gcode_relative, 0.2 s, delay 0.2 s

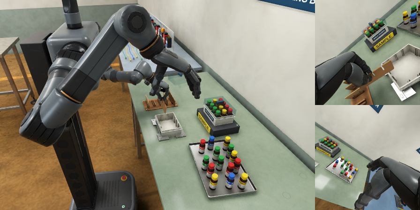R 401 -454 490, 0 0 -100, 100 0 0, 96, tips 17 -13 122, 29 106 123, 6 107 125, -18 107 121. L 439 81 128, 0 0 -100, -99 -13 0, 0, tips 17 -40 123, 24 -55 125, 6 -54 124, -13 -42 57. Base. Camera 298 -980 797, 9 83 -56, 99 -11 -1

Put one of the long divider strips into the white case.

T2 G91 G1 X10.9 Y-37.8 Z-10.0
